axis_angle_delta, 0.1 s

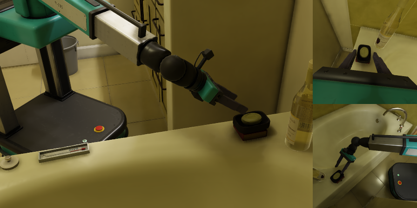R 865 29 128, 52 59 -62, 76 -66 0, 66. Camera 1225 -916 814, -48 67 -57, 83 56 -4

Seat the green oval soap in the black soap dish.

position: -1.1 -1.3 1.1; rotation: 0.43 0.53 0.73 0.1
